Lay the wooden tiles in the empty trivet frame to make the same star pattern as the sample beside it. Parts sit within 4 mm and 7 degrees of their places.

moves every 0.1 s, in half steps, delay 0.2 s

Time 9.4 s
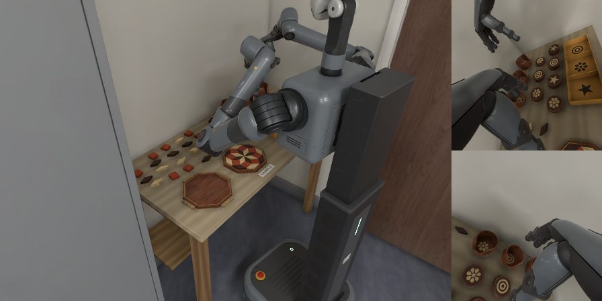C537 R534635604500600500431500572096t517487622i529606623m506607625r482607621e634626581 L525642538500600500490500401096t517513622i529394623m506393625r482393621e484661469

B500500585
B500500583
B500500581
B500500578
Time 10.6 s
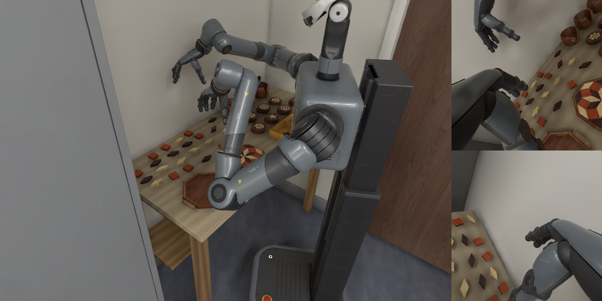C537 R457635544500600500401500515096t517487622i529606623m506607625r482607621e550626587 L490642486500600500553500415096t517513622i529394623m506393625r482393621e500662406

R501500502 B500500534
B500500527
B500500520
L501500502 B500500513
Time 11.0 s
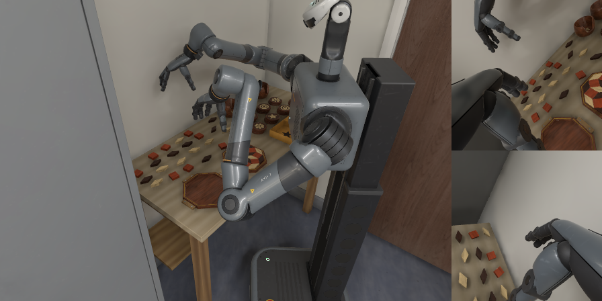C537 R449635531500600500400500505096t517487622i529606623m506607625r482607621e539626583 L488642476500600500561500421096t517513622i529394623m506393625r482393621e505661399

R502500504 L502500504
hold
hold
hold
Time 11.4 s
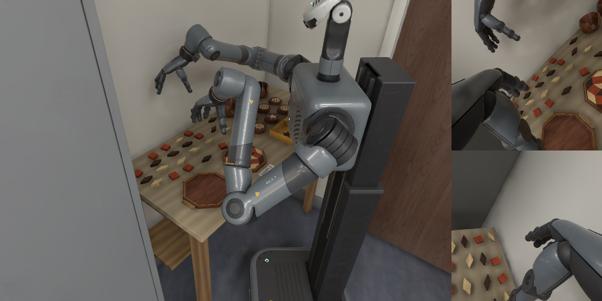C537 R447635527500600500400500502096t517487622i529606623m506607625r482607621e534626581 L487642473500600500563500423096t517513622i529394623m506393625r482393621e508661396

hold
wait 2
Lm500510501r500504501
Lm500534493r502523499
Li500501500m500555472r505557482
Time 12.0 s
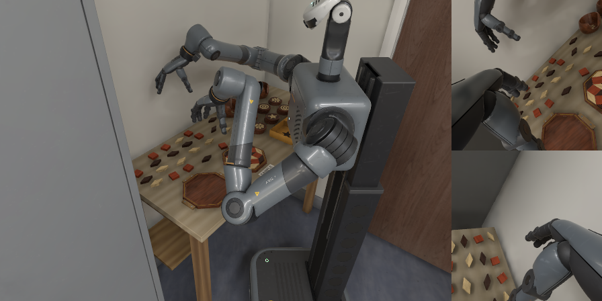C537 R447635527500600500400500502096t517487622i529606623m506607625r482607621e535626581 L487642474500600500563500422096t517513622i529394623m506393625r482393621e508661396

Lm500549458r504559457
Lm500526463r502538452
Lm500508480
Lm500503492r500502488
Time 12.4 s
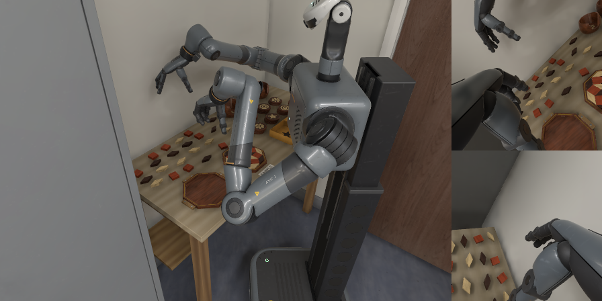C537 R448635527500600500400500502096t517487622i529606623m506607625r482607621e535626581 L487642474500600500563500422074t517513622i529395624m506448599r487449603e508661396

Lm500501495r500500494
L501502502t500496501i499509501m500500496r500499495
L498512508t500491502i499514502e497492481
L494528515t500490501i499515497e497488470
